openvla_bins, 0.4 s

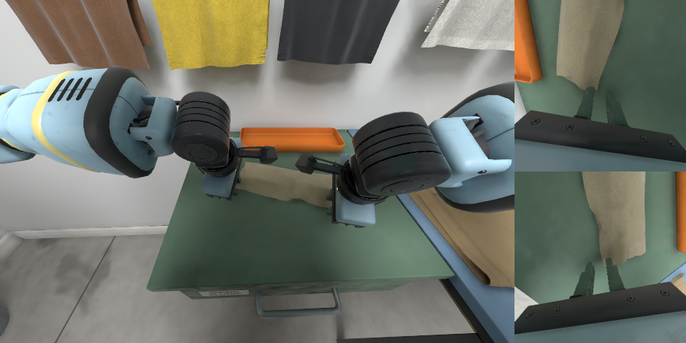R 164 73 375, 7 43 90, 19 -89 41, 22. L -54 34 414, 8 42 90, -20 89 -40, 22. Base. Head 0 45. Camera 1154, 0 -71 -71

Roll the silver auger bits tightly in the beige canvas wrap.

124 110 122 105 126 130 60 135 113 119 105 124 132 61 128 128 128 128 128
